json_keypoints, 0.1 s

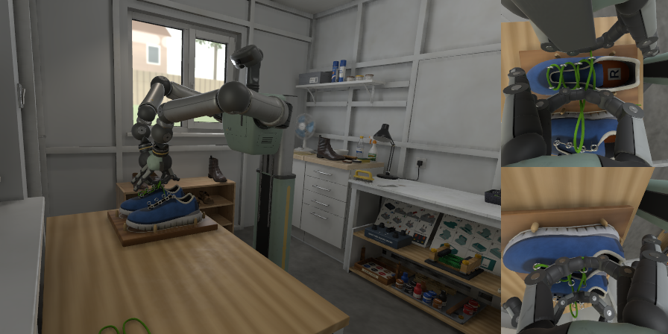R 490 -27 908, -23 22 -95, -97 -11 21, 0, tips 0 -9 129, 23 89 140, 0 3 131, -23 85 143. L 506 42 926, -4 -41 -91, -99 12 0, 0, tips 0 9 130, 23 -91 139, 0 -5 132, -23 -85 142. Base. Camera 821 1224 1216, -53 -83 -17, -85 53 5
{"right": {"points": [517.7, -52.8, 1021.5, 500.1, -25.4, 905.6, 480.7, -27.7, 909.7], "thumb": [0.0, -8.7, 129.0], "index": [23.0, 88.7, 140.1], "middle": [0.0, 3.2, 130.6], "ring": [-23.0, 85.0, 142.5]}, "left": {"points": [511.5, 90.6, 1035.4, 496.2, 43.2, 925.8, 516.0, 40.9, 925.9], "thumb": [0.0, 8.8, 129.7], "index": [23.0, -90.6, 139.0], "middle": [0.0, -4.9, 131.7], "ring": [-23.0, -84.9, 142.1]}, "base": [0.0, 0.0, 0.000]}

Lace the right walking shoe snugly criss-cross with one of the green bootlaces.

{"right": {"points": [516.8, -53.5, 1022.0, 500.1, -26.7, 905.8, 480.6, -28.8, 909.8], "thumb": [0.0, 0.1, 123.1], "index": [23.0, 87.1, 140.9], "middle": [0.0, -10.8, 121.7], "ring": [-23.0, 89.1, 140.2]}, "left": {"points": [514.2, 86.9, 1036.4, 491.1, 42.9, 925.8, 525.0, 38.0, 926.0], "thumb": [0.0, 17.8, 128.7], "index": [23.0, -100.3, 130.8], "middle": [0.0, -15.9, 130.7], "ring": [-23.0, -97.9, 133.1]}}
